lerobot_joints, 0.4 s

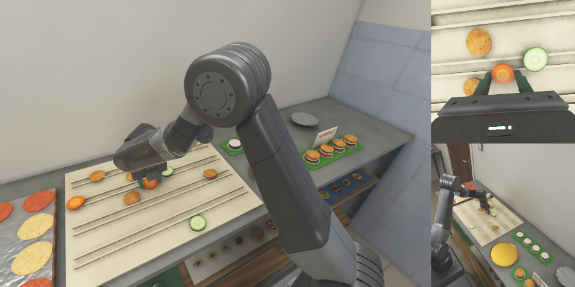R joints -33 46 79 -11 44 40, 608 242 27, 23 0 -97, -1 -100 0, 53. Torso joints 411. Base. Camera 44 319 601, 69 -41 -60, -49 -87 3
{"j1.pos": -32.7, "j2.pos": 46.1, "j3.pos": 79.3, "j4.pos": -10.6, "j5.pos": 43.7, "j6.pos": 40.1, "grip.pos": 48, "t1.pos": 410.9, "forward.pos": 0.0, "left.pos": 0.0, "turn_left.pos": 0.0}

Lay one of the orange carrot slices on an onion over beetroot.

{"j1.pos": -32.7, "j2.pos": 45.8, "j3.pos": 79.3, "j4.pos": -10.6, "j5.pos": 44.2, "j6.pos": 40.0, "grip.pos": 43, "t1.pos": 410.9, "forward.pos": 0.0, "left.pos": 0.0, "turn_left.pos": 0.0}
